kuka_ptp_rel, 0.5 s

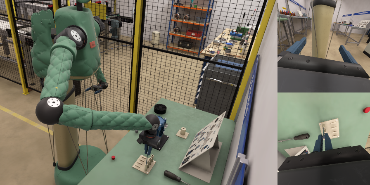R joints 39 72 -62 106 -111 74 -36, 631 -513 154, 0 0 -100, -94 35 0, 9. L joints -53 50 -14 98 122 -89 29, -27 352 -3, -38 -92 3, -92 37 -10, 110. Torso joints 911. Base. Camera 656 -1449 1036, -10 88 -47, 99 15 7

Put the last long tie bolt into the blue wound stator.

R: PTP_REL {A1 5.89, A2 2.39, A3 0.72, A4 5.51, A5 3.91, A6 6.09, A7 -5.21}
R: GRIP(0.0)
L: PTP_REL {A1 -0.06, A2 0.05, A3 0.05, A4 0.10, A5 0.05, A6 0.02, A7 0.06}
